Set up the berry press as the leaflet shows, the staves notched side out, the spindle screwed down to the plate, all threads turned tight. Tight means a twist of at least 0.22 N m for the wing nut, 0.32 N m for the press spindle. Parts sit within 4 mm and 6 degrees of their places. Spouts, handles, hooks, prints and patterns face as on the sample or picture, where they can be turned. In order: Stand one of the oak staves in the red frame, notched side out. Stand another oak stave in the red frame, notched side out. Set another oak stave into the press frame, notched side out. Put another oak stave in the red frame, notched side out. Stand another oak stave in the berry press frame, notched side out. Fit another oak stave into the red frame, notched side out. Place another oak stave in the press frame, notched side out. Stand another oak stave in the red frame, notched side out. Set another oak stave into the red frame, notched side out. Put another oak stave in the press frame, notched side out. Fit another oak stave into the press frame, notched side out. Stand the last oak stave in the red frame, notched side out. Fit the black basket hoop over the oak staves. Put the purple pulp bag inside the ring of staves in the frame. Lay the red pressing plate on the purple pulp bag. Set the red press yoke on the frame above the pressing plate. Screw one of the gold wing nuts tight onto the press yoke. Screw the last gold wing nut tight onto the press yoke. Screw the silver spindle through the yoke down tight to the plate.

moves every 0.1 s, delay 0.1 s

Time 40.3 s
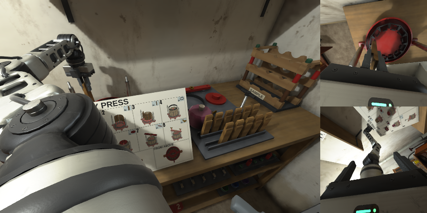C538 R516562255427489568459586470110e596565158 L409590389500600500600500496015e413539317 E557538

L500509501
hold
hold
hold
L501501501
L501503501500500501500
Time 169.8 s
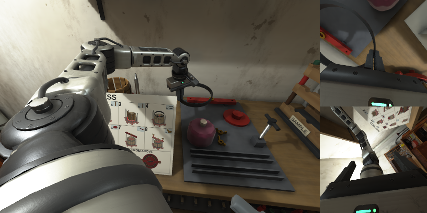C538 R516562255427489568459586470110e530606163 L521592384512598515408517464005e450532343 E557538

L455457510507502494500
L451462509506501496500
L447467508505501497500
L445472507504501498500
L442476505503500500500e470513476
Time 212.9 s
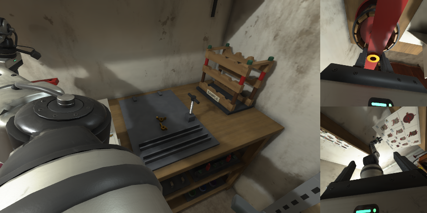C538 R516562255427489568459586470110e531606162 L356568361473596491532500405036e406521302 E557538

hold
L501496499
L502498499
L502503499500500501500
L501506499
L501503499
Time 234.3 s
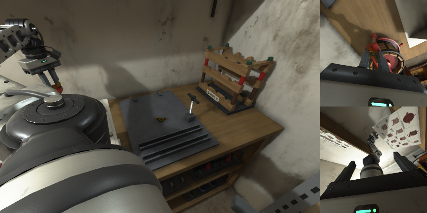C538 R516562255427489568459586470110e530607163 L387573372500600500461500408023e404527302 E557538

hold
hold
L499500499
L499493499
L499481499
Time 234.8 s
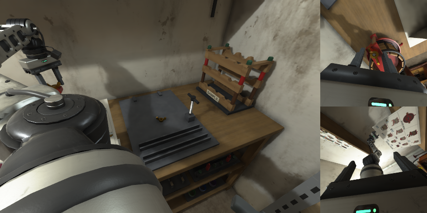C538 R516562255427489568459586470110e530606163 L387572372500600499459499409050e404527302 E557538

L504477500500497499500e502494503
L512482500500491499500e501494499
L522493501500483499500e499493496
L533503500500474498500e497495493
L541511500499467497500e497501493
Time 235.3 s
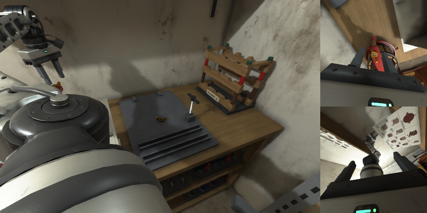C538 R516562255427489568459586470110e530606163 L396565372502600500482500402050e404523301 E557538

L544516500499464496500e497506495
L545517500498463496500e499506500
L545517500498463496500e500505502
L545518501497463497500e501506503
L545518501497463496500
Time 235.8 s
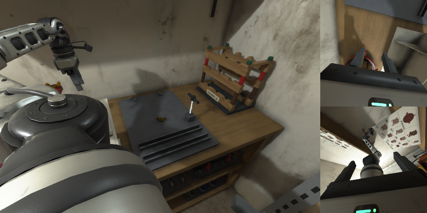C538 R516562255427489568459586470110e530607163 L420574372507600500548496412050e404526301 E557538

L544518502497463496500
L543518502496463497500
L543519501495463497500
L542520502495463496500e506503512
L541520502495463496500e507505514
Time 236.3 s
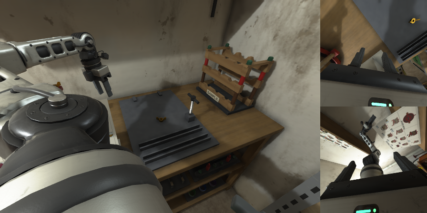C538 R516562255427489568459586470110e530607163 L444585372514599499592487462050e407526307 E557538

L541520503495463497500e510504518
L541520503494464497500e511502518
L540520502493464497500e513503520
L540520503493463497500e514504520
L539520503493463497500
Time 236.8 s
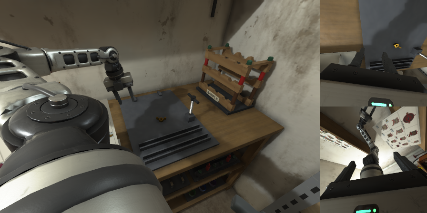C538 R516562255427489568459586470110e530606162 L466596374519598499594482530050e413529317 E557538

L538521503492464497500
L538520503492464497500
L538521503492464497500
L537520504491464497500
L537520504491464497500
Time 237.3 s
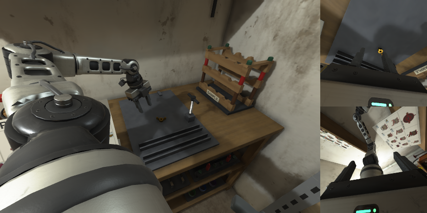C538 R516562255427489568459586470110e530606163 L486607375525597499553487584050e424531328 E557538

L536520504490465497500
L532518503491469497500
L525514502493475498500
L516509501496484499500
L507504501498493499500
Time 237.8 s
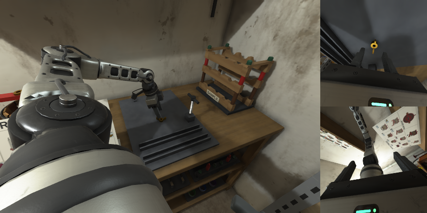C538 R516562255427489568459586470110e530606162 L502616377529596499506499600050e434535336 E557538

hold
hold
L500500500500500500500
L500505500500500500492
L500516500
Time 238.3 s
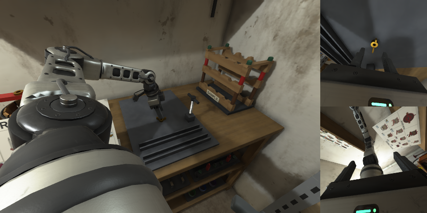C538 R516562255427489568459586470110e530606163 L502617377529596499504500600042e434535336 E557538

L499524500500499500500
L500525500
L500519500
L500509500
hold
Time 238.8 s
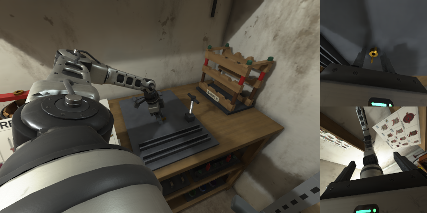C538 R516562255427489568459586470110e530606162 L502627377529596499503500600042e438537338 E557538

hold
hold
L500500500500500500460
L500500500500500500460
L500500500500500500466
hold
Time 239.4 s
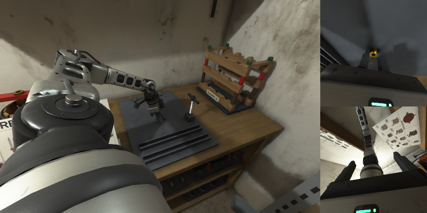C538 R516562255427489568459586470110e530606163 L502627377529596499503500600023e438537338 E557538

L500498500
L500487500
L497474499501502500500
L488465498503509502500
L477460497504518504500
L466458496505526505500e473491482
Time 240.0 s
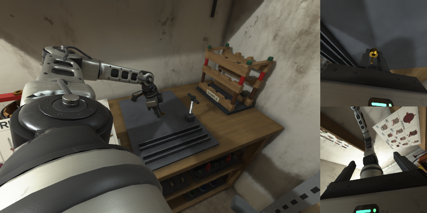C538 R516562255427489568459586470110e530606163 L497613376527596499517496599023e431533334 E557538

L459458494506532506500e472494480
L456458493506534507500
L456459494505535507500
L456459494504535507500
L456458494503535506500
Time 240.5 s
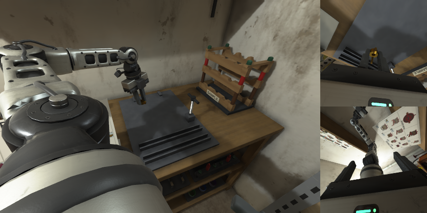C538 R516562255427489568459586470110e530606163 L474590373514599496572493569023e417530322 E557538

L456459494502535506500
L458461494501534506500e489498486
L466467496500528505500e493501491
L475476497500521504500
L486487499500511502500
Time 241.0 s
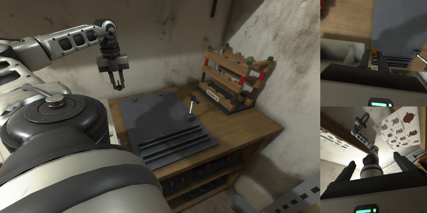C538 R516562255427489568459586470110e530607163 L454571371502600494598499522023e412528315 E557538

hold
L500500500
hold
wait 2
B500500495
B500500482
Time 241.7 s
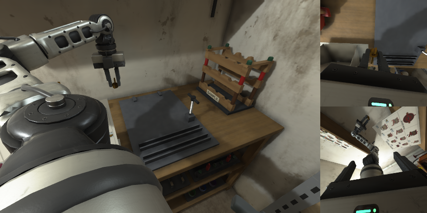C538 R516562255427489568459586470110e530607162 L453570370502600494598500519023e412528315 E557538

L501500500500501500500 B500500464
L502500500 B500500449
L502500501 B500500442
B500500444
B500500455
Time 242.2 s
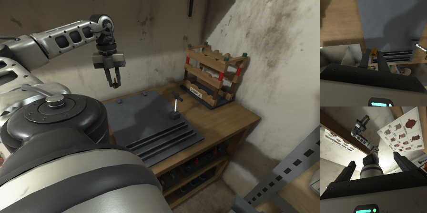C538 R516562255427489568459586470110e529606162 L453570371502600494598500518023e414528317 E557538

B500500472
L499500499 B497500490
L498500499 B487500500
B471500503
B457500501
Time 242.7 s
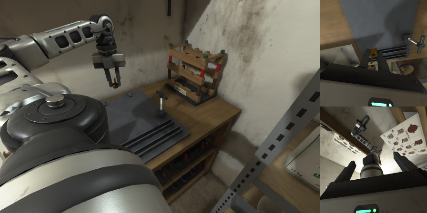C538 R516562255427489568459586470110e528606161 L453570370501600494598500518023e409528313 E557538

B450500500
B451500500
B459500501
B473500500
B489500501
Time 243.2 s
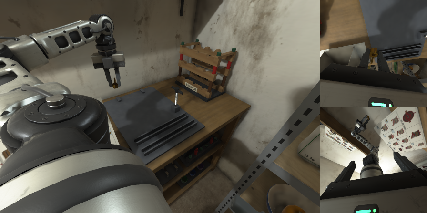C538 R517562255427489568459586470110e530607162 L453570371502600494598499518023e411528315 E557538

B500500510
B503500524
L499500500 B501500540
L497499499500499500500 B500500553
B499500563
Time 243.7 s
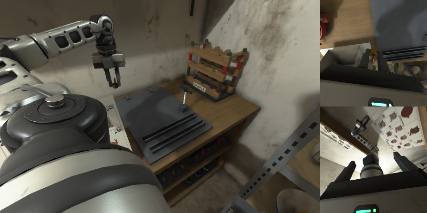C538 R516562255427489568459586470110e532606163 L453570370501600494598500518023e409528313 E557538

L499500500 B500500569
B500500570
R499500500 B500500567
B499500560
R500500500 B500500550
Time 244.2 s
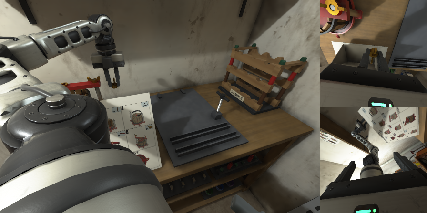C538 R516562255427489568459586470110e531606163 L452570370502600494598500519023e409528313 E557538

L501500500 B500500536
B500500521
L502500500
L502499500
R501500500
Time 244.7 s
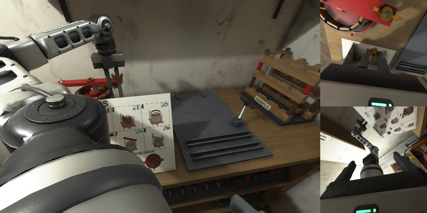C538 R516562255427489568459586470110e530607163 L453570370502600494598500519023e412528315 E557538

hold
hold
L485498503500508501500e498492496
L469497507499518503500e497486493
L455495510498526504500e497482491
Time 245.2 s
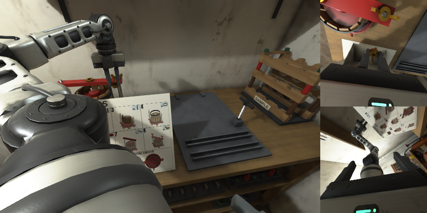C538 R516562255427489568459586470110e530607163 L449570371500600493599501510023e411525314 E557538

L446494512498531504500e498485493
L441493512497533505500e500484495
L441493512496534505500e502487499
L441493513495535505500e504493504
L440493513494535505500
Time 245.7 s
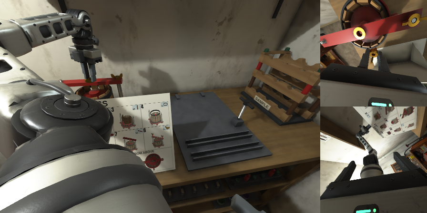C538 R516562255427489568459586470110e530607163 L419566378488599491588507454023e412518313 E557538

L441494513493534505500
L443494513492533504500
L449497512492529504500
L459502510494524503500
L475508506496515502500
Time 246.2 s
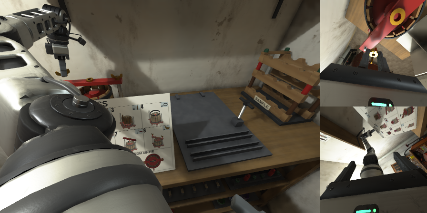C538 R516562255427489568459586470110e530607163 L390564384475596488548502413023e418518321 E557538

L489512502498507501500
L497509501499503501500
L500503501
hold
hold
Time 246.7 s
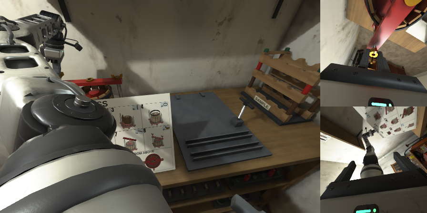C538 R516562255427489568459586470110e530607163 L385567385473595488539500408023e419520322 E557538

hold
hold
hold
L501501500
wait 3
L500505500
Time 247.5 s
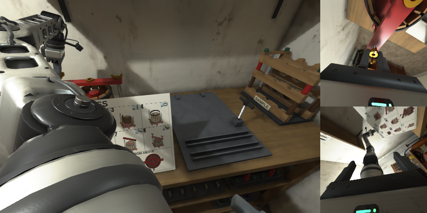C538 R516562255427489568459586470110e530607163 L385568385473595488539500408023e419520322 E557538

L500511500501499500500
L500509500
hold
hold
hold
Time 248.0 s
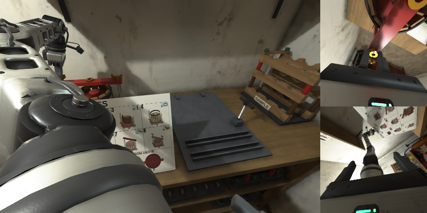C538 R516562255427489568459586470110e530606163 L385571386473596489539501408023e418521322 E557538

L500501499
L500502499500502500500
L500502499500515500500
L500502499500528500500
L500502499499534500500e483498477
L500502499499535500500
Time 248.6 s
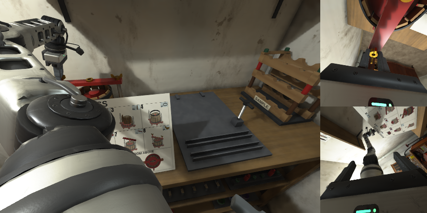C538 R516562255427489568459586470110e530607163 L385571386471596497513501401023e413519315 E557538

L500502499499535500500
L500502499499535500500
L500502499499535500500
L500502499499535500500
L500502499499530500500e492506486
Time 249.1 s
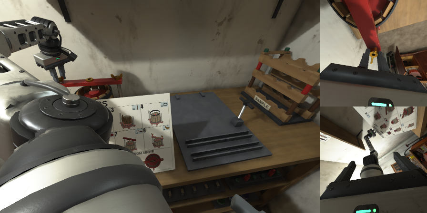C538 R516562255427489568459586470110e530607163 L385571386475596515451501413023e407519305 E557538

L500502499499523500500
L500500499499513501500
L500498499
L500497499499501500500
hold
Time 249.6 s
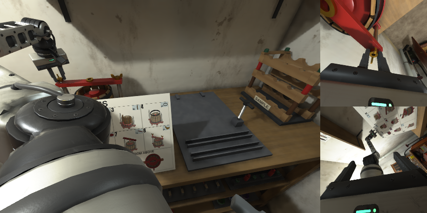C538 R516562255427489568459586470110e530607162 L385571386480596521429501430023e405520302 E557538

hold
L500497499500500501533
hold
hold
L501500499
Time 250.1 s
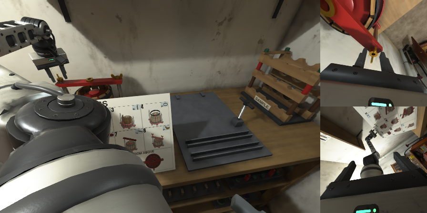C538 R516562255427489568459586470110e530607163 L385570386479596521429500430056e405520303 E557538

L500500500
L500494500
L500489499500500499500
L499493490498499497500
L497501480495497495500
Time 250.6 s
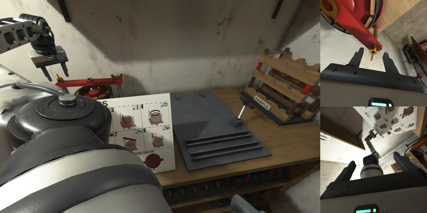C538 R516562255427489568459586470110e530607163 L385567385480596521429501430056e405519302 E557538

L497503471495495495500
L496502469496493496500
L488500479496493496500
L479500494496493496500
L478501511497493498500
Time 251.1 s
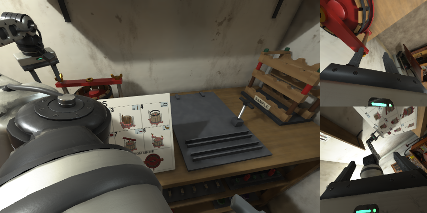C538 R516562255427489568459586470110e530607163 L381568373487598511437500423056e403518298 E557538

L483501522499493499500
L492500529500493500500
L502500530500493501500
L515501519500492501500
L525501504501492500500e494501492
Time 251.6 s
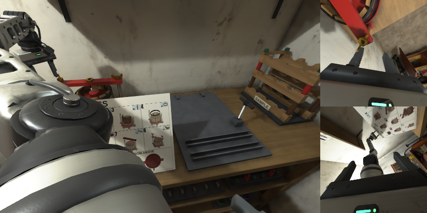C538 R516562255427489568459586470110e530606162 L378568385487599507449499414056e413520314 E557538

L526500488501493500500e484497474
L522500477501494500500e481495467
L514500470500494500500e483494466
L503500470500493499500e487495470
L489500480499493499500
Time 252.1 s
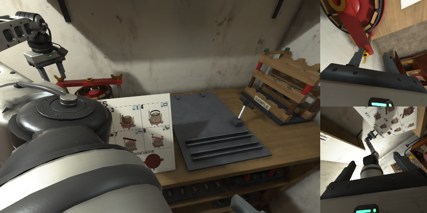C538 R516562255427489568459586470110e530607163 L387568376486599507459500409056e404518299 E557538

L478500494499493500500
L474500509499493500500
L477500520500493500500
L488500526500493500500
L502501527500493500500
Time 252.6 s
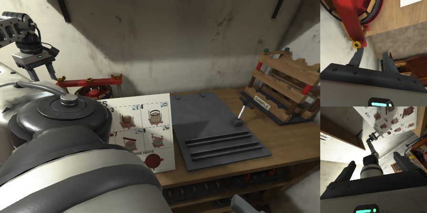C538 R516562255427489568459586470110e530607163 L377568378486599504471500404056e409519309 E557538

L516501518500493501500
L526501506501493501500
L530500492501493500500
L529500481500493500500
L518500475500494500500e485496471
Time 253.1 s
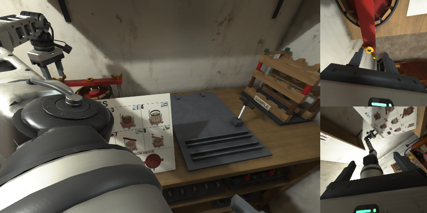C538 R516562255427489568459586470110e530607163 L388569381485599503484500401056e409517307 E557538

L503500473500494499500
L487500481500493499500
L476500493499492500500
L472500507499493500500
L472501517500493500500
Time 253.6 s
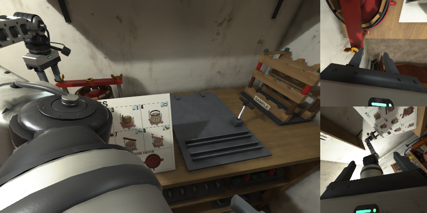C538 R516562255427489568459586470110e530606163 L384569373485599500497500400056e406517303 E557538

L484500523500493500500
L502500525500493500500
L518501519500493501500
L527501508501493501500
L533501495501494500500
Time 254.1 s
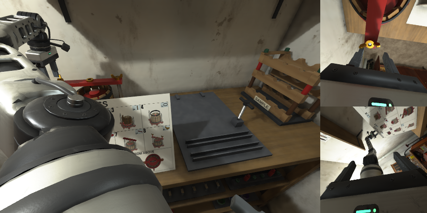C538 R516563255427489568459586470110e530606162 L383569383485599498510500401056e412518314 E557538

L533500486500494500500e488494479
L520500479500493500500e487497477
L502500476500493499500
L486500481500493499500
L476500491499493499500
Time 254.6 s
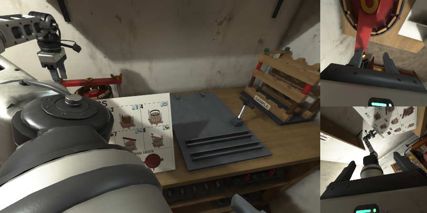C538 R516562255427489568459586470110e530607163 L392569374485599497522501403056e407516303 E557538

L470500504499493500500
L469500513499493500500
L483500520500493501500
L500501524501493501500
L515501520501493501500
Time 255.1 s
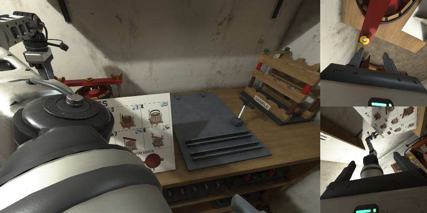C538 R516562255427489568459586470110e530607163 L382569380486599495536500407056e414519315 E557538

L522501511500494500500
L522501504500496500500
L517501502500497500500
L500500506
L484501509
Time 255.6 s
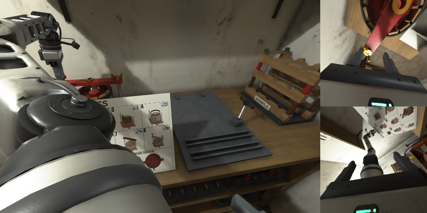C538 R516562255427489568459586470110e530607163 L390569384486599493543500410056e416518318 E557538

L485508507
L494512502
L499508500
hold
hold
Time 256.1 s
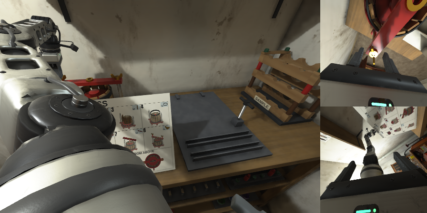C538 R516562255427489568459586470110e530607163 L385572386486599493543500410056e418521322 E557538

hold
hold
L500499500
L499499500
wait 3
L500500500500500500460
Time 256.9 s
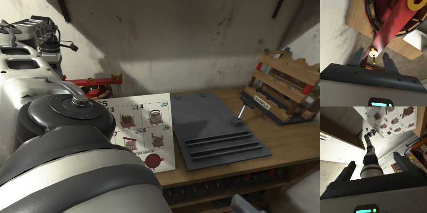C538 R516562255427489568459586470110e530607163 L385572386486599493543500410056e418521322 E557538

L500500500500500500460
L500500500500500500460
L500500500500500500478
hold
hold
